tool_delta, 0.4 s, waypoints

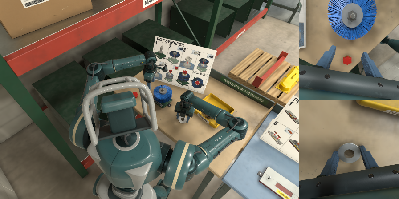R 190 1049 690, -1 100 -1, 91 1 -41, 52. L -7 915 862, 0 100 0, -34 0 -94, 64. Base. Camera 1064, -1 78 63, 100 2 0

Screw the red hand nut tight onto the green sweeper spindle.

R500500500500500500488 L415512519500500477500 B500500500
